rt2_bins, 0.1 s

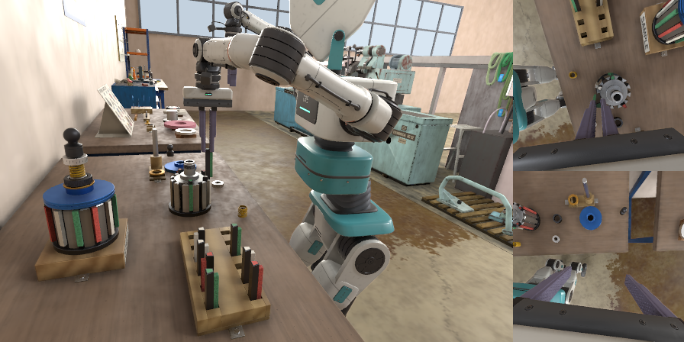R 350 -368 349, 0 0 -100, 0 -100 0, 128. L 446 58 189, 0 0 -100, 99 10 0, 12. Base. Camera 446 897 419, -16 -93 -33, -99 15 6

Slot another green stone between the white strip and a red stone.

0 128 128 128 128 128 128 0 128 128 117 128 128 128 241 128 128 128
